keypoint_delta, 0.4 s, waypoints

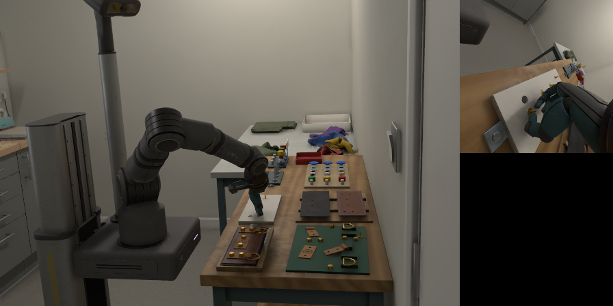R 60 532 1504, 18 98 -4, -8 5 100, 5, tips 14 27 90, 15 52 91, 5 36 62. Base. Camera 546, -1 22 98, 100 6 0

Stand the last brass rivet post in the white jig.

R537462474493501498499500498t500500500i500500500m500500500 B500500500
